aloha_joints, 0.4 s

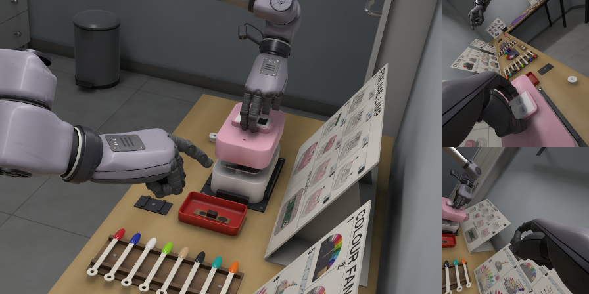R joints -34 23 127 66 -38 -53, 329 -200 293, 35 33 -88, 64 60 48, 0, tips 32 78 95, 26 110 122, 5 41 64, -11 37 59, -27 36 54. L joints -6 20 92 57 -85 -91, 327 291 153, 0 0 -100, -2 100 0, 46, tips 15 -17 124, 23 -77 125, 5 -78 125, -12 -43 55, -28 -40 51. Torso joints 700. Base. Camera 540 -787 759, -21 82 -53, 95 30 10
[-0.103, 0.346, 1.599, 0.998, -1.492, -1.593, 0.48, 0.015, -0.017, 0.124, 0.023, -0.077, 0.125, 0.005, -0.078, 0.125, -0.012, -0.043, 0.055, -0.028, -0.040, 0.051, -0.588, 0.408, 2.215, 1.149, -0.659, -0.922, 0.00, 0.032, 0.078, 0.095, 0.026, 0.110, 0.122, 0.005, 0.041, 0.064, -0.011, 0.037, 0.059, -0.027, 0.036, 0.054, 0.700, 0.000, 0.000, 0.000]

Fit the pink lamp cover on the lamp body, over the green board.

[-0.090, 0.334, 1.563, 0.980, -1.490, -1.609, 0.32, 0.018, -0.052, 0.113, 0.021, -0.058, 0.121, 0.005, -0.058, 0.119, -0.012, -0.042, 0.056, -0.027, -0.040, 0.051, -0.588, 0.408, 2.214, 1.148, -0.659, -0.922, 0.00, 0.032, 0.079, 0.095, 0.027, 0.110, 0.122, 0.005, 0.041, 0.064, -0.011, 0.037, 0.058, -0.027, 0.036, 0.054, 0.700, 0.000, 0.000, 0.000]
